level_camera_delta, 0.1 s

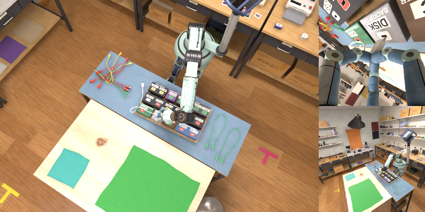R 19 1527 559, -64 71 29, -13 27 -95, 0, tips 0 -7 133, 7 3 130, -5 8 134. Base. Camera 1626, 2 92 38, 100 -2 0

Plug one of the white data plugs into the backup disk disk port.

R498501499500500500499t500509493i493497495m511488489 B500500500
